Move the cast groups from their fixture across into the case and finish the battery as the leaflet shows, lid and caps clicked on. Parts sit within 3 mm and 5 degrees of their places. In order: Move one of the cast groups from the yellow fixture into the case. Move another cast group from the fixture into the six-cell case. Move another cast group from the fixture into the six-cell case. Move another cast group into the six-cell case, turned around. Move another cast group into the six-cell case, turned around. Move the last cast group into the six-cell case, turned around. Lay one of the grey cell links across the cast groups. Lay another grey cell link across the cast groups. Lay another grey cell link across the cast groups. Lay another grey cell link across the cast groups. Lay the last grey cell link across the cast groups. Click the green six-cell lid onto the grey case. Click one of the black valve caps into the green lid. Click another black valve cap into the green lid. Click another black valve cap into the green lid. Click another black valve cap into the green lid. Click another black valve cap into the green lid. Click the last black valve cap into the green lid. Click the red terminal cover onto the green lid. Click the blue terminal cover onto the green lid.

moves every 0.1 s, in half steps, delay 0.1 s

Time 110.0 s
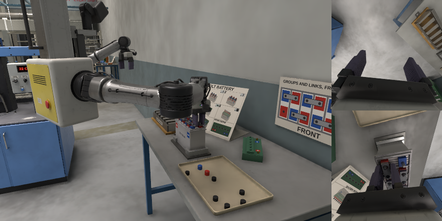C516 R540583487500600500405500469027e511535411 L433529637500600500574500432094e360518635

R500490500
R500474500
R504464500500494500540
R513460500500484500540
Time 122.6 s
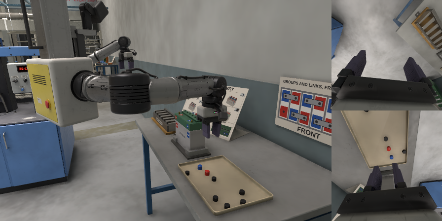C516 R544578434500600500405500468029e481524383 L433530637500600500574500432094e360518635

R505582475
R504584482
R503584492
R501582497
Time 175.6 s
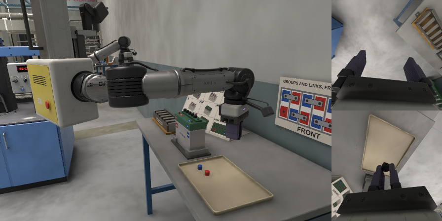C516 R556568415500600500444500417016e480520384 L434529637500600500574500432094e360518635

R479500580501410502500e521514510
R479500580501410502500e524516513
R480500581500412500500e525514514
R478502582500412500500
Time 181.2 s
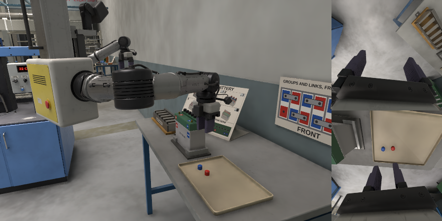C516 R540576442500600500551501414031e483522385 L433530637500600500574500432094e360518635

R500586473500528500500
R499590485499518498500
R498592492499510498500
R500590496500504500500
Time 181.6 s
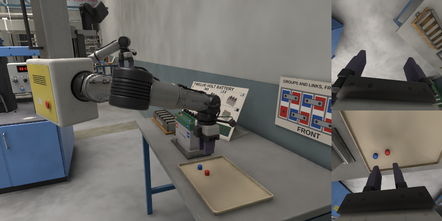C516 R540597437500600500532500405031e483522385 L433529637500600500574500432094e360518635

R501578497
R500558500
R500536500
R500514500
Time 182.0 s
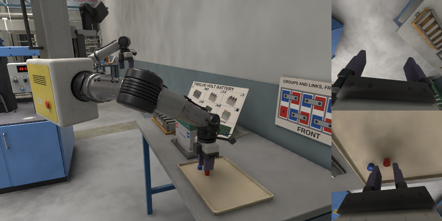C516 R540610436500600500532500405031e487524387 L433529637500600500574500432094e360518635

hold
hold
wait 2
R500512500
R503522501
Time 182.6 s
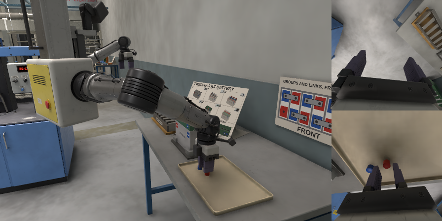C516 R540611436500600500532500405031e488525388 L433529637500600500574500432094e360518635

R503526501
R502524499500500500479
hold
R500504500
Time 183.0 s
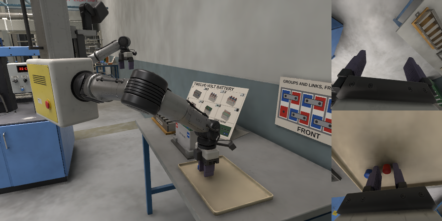C516 R540616436500600500532500405031e490526389 L433529637500600500574500432094e360518635

hold
hold
hold
hold
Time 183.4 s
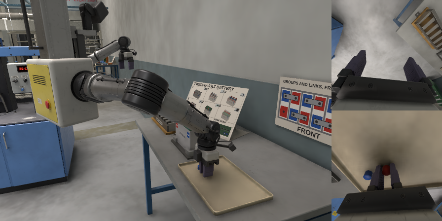C516 R540616436500600500532500405018e490526389 L433529637500600500574500432094e360518635

hold
R500498500
R500484500e493504495
R500464500
R499432498
R500404500
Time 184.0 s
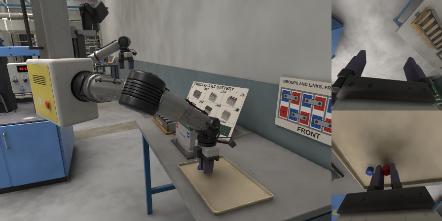C516 R540608436500600500532500405018e487524387 L433529637500600500574500432094e360518635

R500388504
R497382513e475492486
R491384531
R484392553
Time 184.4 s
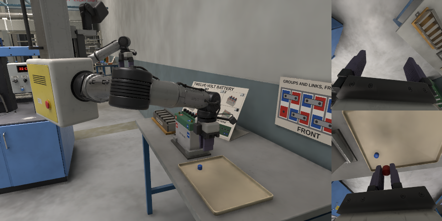C516 R539584440500600500532500405018e481522384 L433529637500600500574500432094e360518635

R478412578
R474432596
R470458611
R467478617
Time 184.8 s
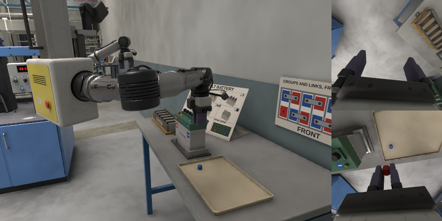C516 R534568459500600500532500405018e490524390 L433530637500600500574500432094e360518635

R465490622
R465496622
R464500621
R466502620500500500500
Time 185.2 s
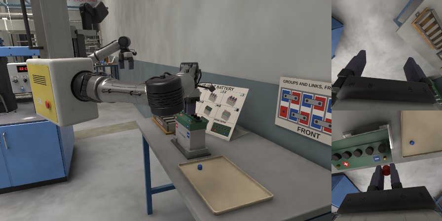C516 R526567485500600500532500405018e507532406 L434529637500600500574500432094e360518635

R466502620
R467500617e562532610
R471504599
R479512575
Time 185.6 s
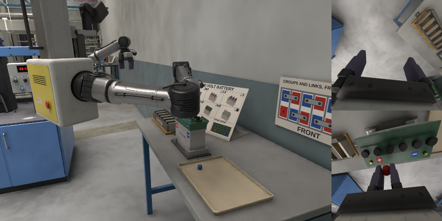C516 R520567507500600500532500405018e519539424 L433529637500600500574500432094e360518635

R487524542
R494530514
R498520501
R500508500
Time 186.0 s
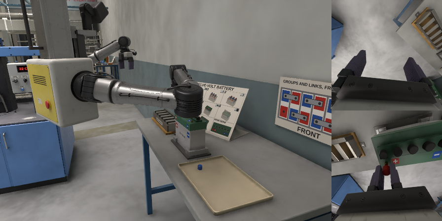C516 R518572515500600500532500405018e523542435 L433529637500600500574500432094e360518635

hold
R500500500
hold
hold
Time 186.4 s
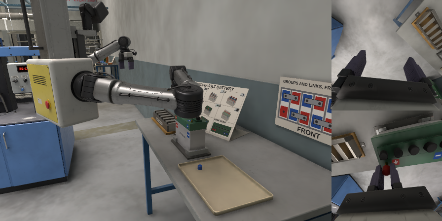C516 R518573515500600500532500405018e523542435 L433529637500600500574500432094e360518635

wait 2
R500506500
R502514499
R500518500
R501518502
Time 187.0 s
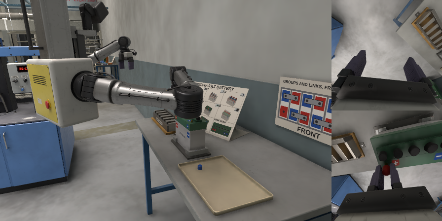C516 R518574515500600500532500405018e522543434 L433529637500600500574500432094e360518635

R501520502
R500520500
hold
hold
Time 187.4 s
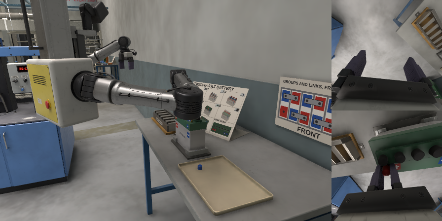C516 R518577515500600500532500405018e522544434 L434529637500600500574500432094e360518635

hold
R500504500
R500500500
R500498500
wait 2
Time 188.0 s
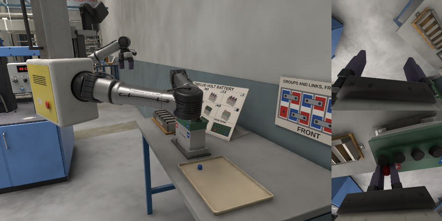C516 R518577515500600500532500405018e522544434 L433530637500600500574500432094e360518635

R500498500500500500515
hold
R500500500500500500509
hold
R500492500
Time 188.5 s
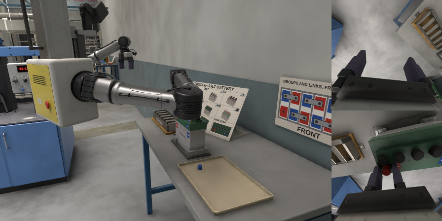C516 R518577515500600500532500405031e522544434 L433529637500600500574500432094e360518635

R499474498
R502462490
R506458477
R513468449500500500504
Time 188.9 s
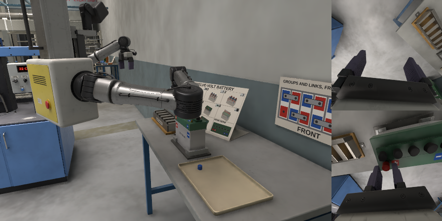C516 R518572514500600500532500405027e522542434 L433529637500600500574500432094e360518635

R521486416
R526498391
R529500378
R530500376
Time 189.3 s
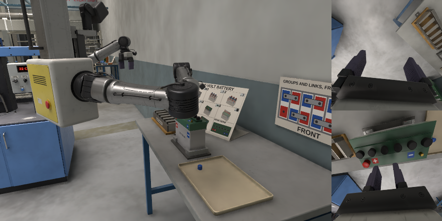C516 R522568498500600500532500405031e515537417 L433529637500600500574500432094e360518635

R531500377
R531504377e416462412
R531514377e417466427
R527532388
